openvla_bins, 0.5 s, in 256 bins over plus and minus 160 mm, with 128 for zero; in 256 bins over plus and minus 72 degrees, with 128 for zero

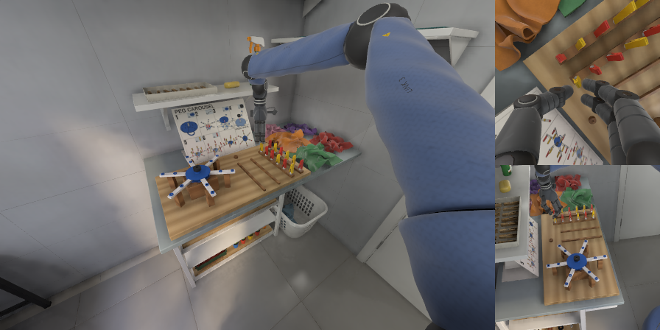R 70 -143 900, 5 85 53, -9 53 -84, 14, tips 0 -19 176, 15 17 178, -15 17 178. Base. Head -10 35. Camera 515, 0 -82 -58

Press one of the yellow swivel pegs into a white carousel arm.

128 140 137 128 128 128 24 128 128 128 128 128 128 128 128 128 128 128 128 128 128
